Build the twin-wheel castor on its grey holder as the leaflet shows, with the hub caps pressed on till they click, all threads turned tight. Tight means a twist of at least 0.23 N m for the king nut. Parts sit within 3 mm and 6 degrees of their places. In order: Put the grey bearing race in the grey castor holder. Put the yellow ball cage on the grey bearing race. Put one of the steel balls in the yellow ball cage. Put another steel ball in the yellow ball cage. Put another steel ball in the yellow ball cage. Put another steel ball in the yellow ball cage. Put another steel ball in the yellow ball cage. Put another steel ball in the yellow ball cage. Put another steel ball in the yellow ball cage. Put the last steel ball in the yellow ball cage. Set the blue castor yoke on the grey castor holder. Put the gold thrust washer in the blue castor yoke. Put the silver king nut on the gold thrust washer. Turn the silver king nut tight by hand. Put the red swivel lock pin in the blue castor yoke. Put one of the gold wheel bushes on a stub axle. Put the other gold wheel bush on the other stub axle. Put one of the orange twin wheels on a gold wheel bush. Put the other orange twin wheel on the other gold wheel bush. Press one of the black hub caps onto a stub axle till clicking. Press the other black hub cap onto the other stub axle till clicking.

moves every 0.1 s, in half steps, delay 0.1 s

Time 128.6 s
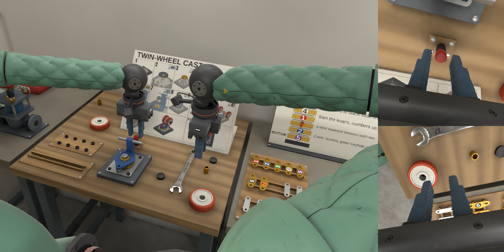C534 R516631418500600500531500595024e616546347 L462654467500600500405500530027e345579423

L499510498
hold
hold
L499496498500500500482
hold
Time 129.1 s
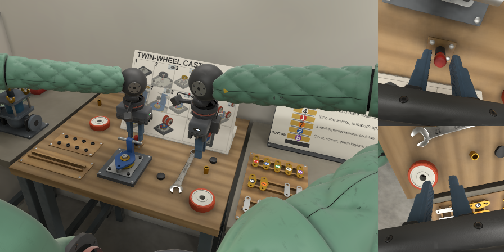C534 R516630418500600500531500595024e616546347 L462656467500600501405500530027e345580423

hold
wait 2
L498496499500500500494
hold
hold
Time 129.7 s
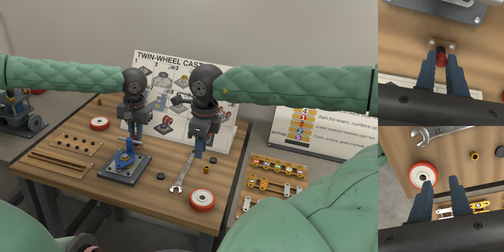C534 R516630418500600500531500595024e616546347 L463656467500600500405500530015e345580423

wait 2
R504512509498500491503 L499472498
R512528524495500480500 L497442497e507476504
R520548541489498466500 L495408495e504458501
R525562553485498456500 L495390488e500452500
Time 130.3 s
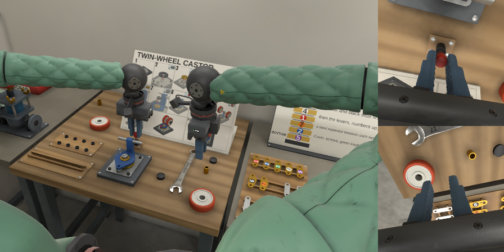C534 R517634421506600498531500595024e613545352 L463651467500600501405500530015e345577423

R527570558485500452500 L494384469e495450496
R526564553488500455500e414526605 L490402447e487456494
R522556533489498464500e440554579 L484436417e476476489
R512532518494498476500e457538556 L482462395e468486489
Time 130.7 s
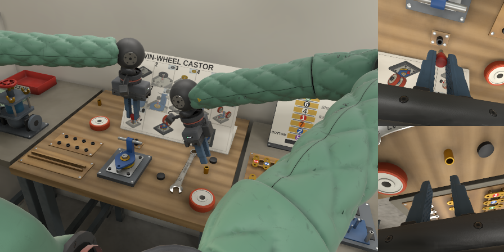C534 R522646431534594489531501595027e597545373 L462632463500600501405500530015e341566422

R503518503497500487500e472524534 L478490379e465502490
L476502379498500499500e470506489
L479532396
L483566420
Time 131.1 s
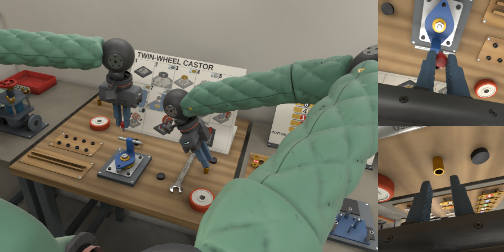C534 R524653435548587485530500595027e592549379 L457626438500600501405500530015e333563418

L491586452
L494586476
L498558491
L497532495e501522502
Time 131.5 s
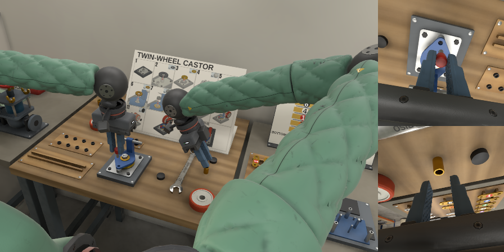C534 R524653435548587485530500595027e592549379 L455641427500600500405500530015e331572418

Re493506509 L497510495e504506501
hold
hold
hold
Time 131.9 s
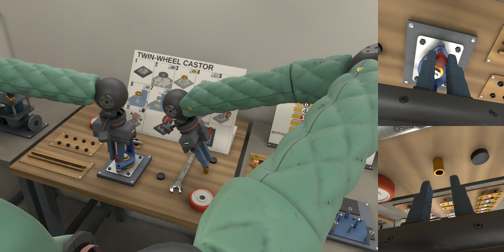C534 R524653435548587485530500595027e592549379 L455646426500600500405500530015e331574418

L498498499
hold
hold
L498498499
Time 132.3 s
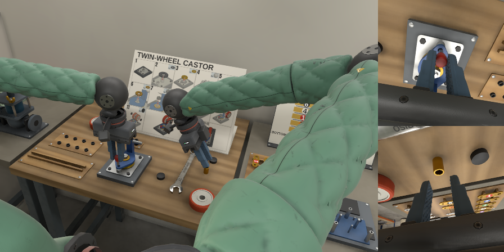C534 R524653435548587485530500595027e592549379 L455646427500600500405500530015e331573418

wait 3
R496516499 L499502498
R494532498 L499508498
R494538498 L500510500
R496528499 L500508500
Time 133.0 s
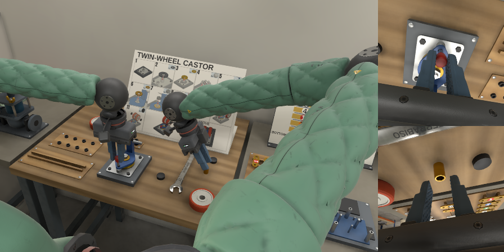C534 R524657435548587485530500595027e591551380 L455647427500600500405500530015e331574418

R499516498 L499504498
hold
hold
R499496498500500500482
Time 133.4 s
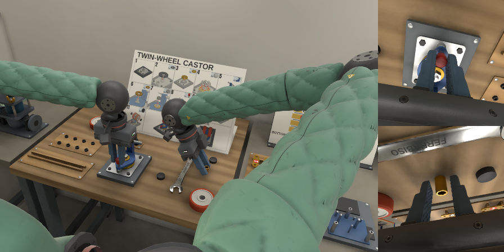C534 R524661435548587485530500595027e591553382 L455649427500600500405500530015e331575419

hold
hold
hold
hold
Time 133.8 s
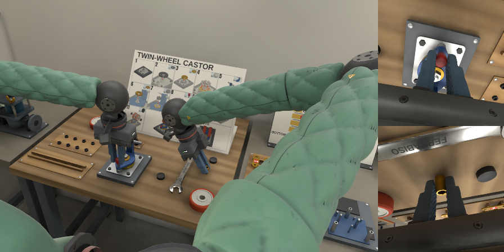C534 R524661435548587485530500595015e591553381 L455648427500600500405500530015e331575419

hold
hold
hold
L499496498
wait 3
L497504497
L497512497
L497516497
L498514499
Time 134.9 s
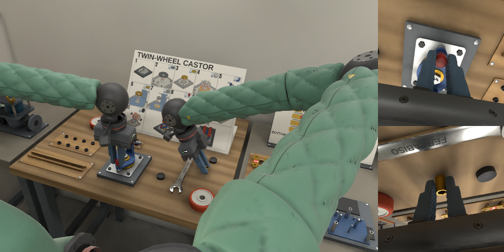C534 R524661435548587485530500595015e591553381 L455650427500600500405500530015e331576419

hold
L499500498
hold
hold
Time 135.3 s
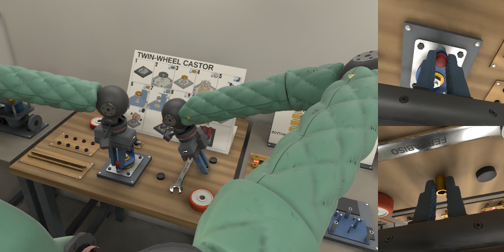C534 R524661435548587485530500595015e591553381 L455652427500600500405500530015e331577419

L499498498500500500510
hold
hold
hold
R497492497502500501500 L496494499
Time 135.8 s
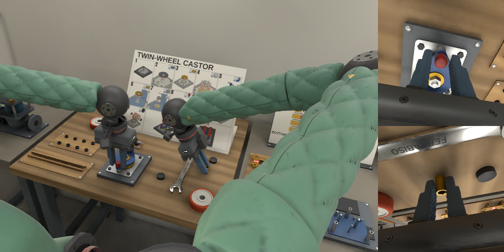C534 R524661435548587485530500595015e591553381 L455652427500600500405500530025e331577419

R494474498503500511500 L493474502502498501500
R490450499507500525500 L486454513502496501500
R479432502514500546500e565500433 L463460543508490502500
R466426503519500564500e581514413 L437478576511482505500e461482483
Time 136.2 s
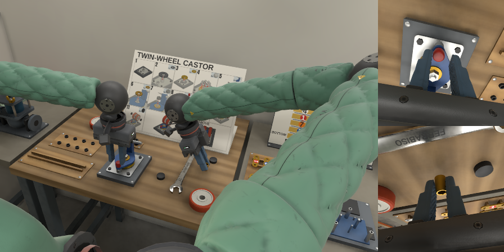C534 R523658435543589486530500595015e595552377 L455649428500600501404500529025e330575418

R442434506523500573500e576532414 L421494594513478506500e457488484
R421448509524498577500e561548430 L417498601515476506500e460494480
R403468512524498577500e543562452 L417504603515476504500e464502481
R396482514522500577500e533570464 L419504602515478504500e470504487
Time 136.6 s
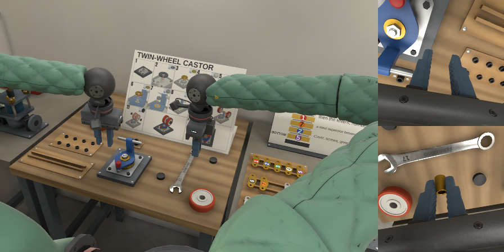C534 R512643437493600502529500596015e611556359 L440645446495599509401494514025e320571414

R394490514522500577500e526580474 L418506599515478504500e475506487
R397490510524500577500e521586479 L421504594516478502500e477504487
R398492507524500577500e512592489 L423504597518478503500e482510491
R405496506523500573500e500590500 L426504602518478503500e493508496
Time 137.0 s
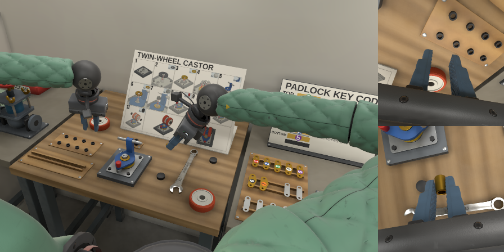C534 R491641440443580516528501596015e618570351 L423647468490598518400491497025e313570410

R428508511517500551500e490584514 L435504606518478501500e505510504
R451520511510502530500 L441502614518478501500e518514511
R474518505 L457506615518478501500e534518520
L474504620518478501500e554516530
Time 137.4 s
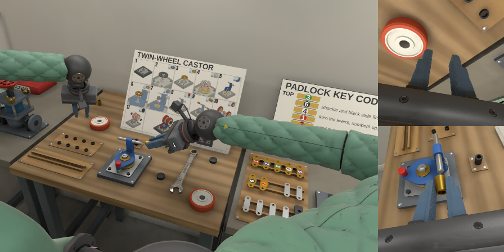C534 R477642442419553524528500596015e618585351 L411648487486595527402491482025e311571409

Re493516509 L499502620519480499500e573522537
R499494498 L516498621519480499500e589526544
L529504616519482499500e601528545
R497500497 L533512605519482499500e604530542
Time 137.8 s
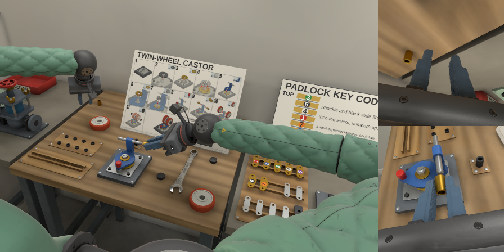C534 R475643442417550525529500596015e617587351 L407649516480591537407494464025e323574415

Re493516509 L527514580515486498500e588530533
Re493508510 L517514551511490497500e566532523
L509506521507496498500e542520514
L503502503e525518507
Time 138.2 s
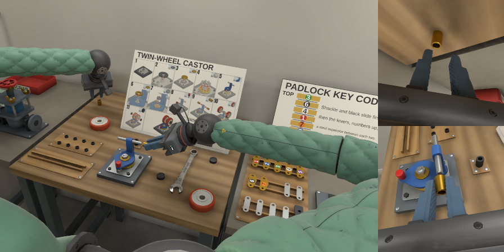C534 R475644442417550525529500596015e617587351 L412653534477587543411499454025e337578421

Le519514505
hold
hold
hold
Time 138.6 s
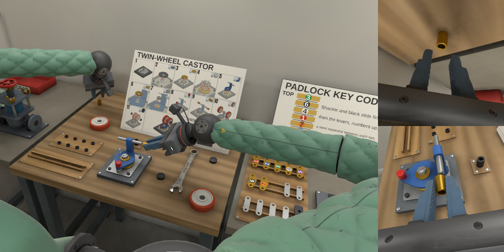C534 R475643442417550525529500596015e617587351 L413653535477587544411500454025e338578421

hold
L499498498
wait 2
R491498502 L501514496
R484498506 L502530494
